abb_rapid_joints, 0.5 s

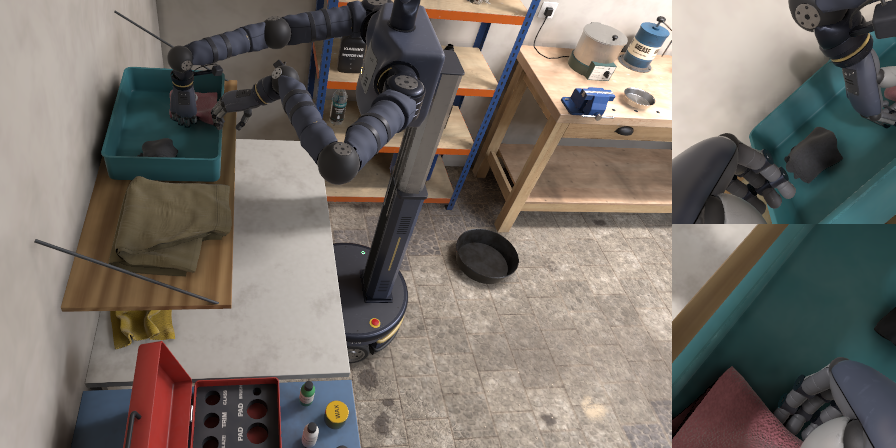R joints 81 -8 -78 25 72 -89 -58, 646 -48 1140, 1 -64 -77, -2 77 -64, 26, tips 15 26 124, 21 67 125, 4 68 125, -13 68 122, -28 70 109. L joints 90 57 -86 130 47 -74 71, 518 169 1272, 21 -3 -98, -97 12 -21, 32, tips 15 -23 124, 21 -70 125, 4 -70 125, -12 -71 122, -27 -73 109. Torso joints 920. Base. Camera 464 1384 2204, -16 -66 -73, -99 10 13
T_ROB_R: MoveAbsJ [81.2,-8.5,-78.0,25.3,71.9,-89.2,-57.9], vmax, fine, tool0;
T_ROB_R: g_MoveTo 26.0;
T_ROB_R: Set_thumb [15.1,26.4,124.2];
T_ROB_R: Set_index [21.2,67.2,125.3];
T_ROB_R: Set_middle [4.0,67.6,125.2];
T_ROB_R: Set_ring [-12.7,67.7,121.5];
T_ROB_R: Set_little [-27.8,70.0,109.3];
T_ROB_L: MoveAbsJ [90.2,57.0,-85.8,129.6,47.3,-73.9,70.8], vmax, fine, tool0;
T_ROB_L: g_MoveTo 31.8;
T_ROB_L: Set_thumb [14.7,-23.5,124.4];
T_ROB_L: Set_index [20.9,-70.2,125.3];
T_ROB_L: Set_middle [4.0,-70.2,125.4];
T_ROB_L: Set_ring [-12.3,-71.1,121.8];
T_ROB_L: Set_little [-27.5,-72.8,109.4];
Set_torso [919.7];
Set_base [0.0,0.0,0.0];

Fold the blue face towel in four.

T_ROB_R: MoveAbsJ [81.0,-8.5,-75.2,25.5,73.6,-87.5,-58.0], vmax, fine, tool0;
T_ROB_R: g_MoveTo 25.8;
T_ROB_R: Set_thumb [15.1,26.1,124.3];
T_ROB_R: Set_index [21.2,67.7,124.9];
T_ROB_R: Set_middle [4.0,67.2,124.9];
T_ROB_R: Set_ring [-12.1,67.4,121.2];
T_ROB_R: Set_little [-28.0,70.8,109.5];
T_ROB_L: MoveAbsJ [90.3,56.9,-85.8,129.6,47.3,-74.0,70.8], vmax, fine, tool0;
T_ROB_L: g_MoveTo 32.4;
T_ROB_L: Set_thumb [14.6,-22.8,124.6];
T_ROB_L: Set_middle [4.0,-70.6,125.6];
T_ROB_L: Set_little [-27.4,-73.0,109.4];
Set_base [-0.2,0.0,0.0];
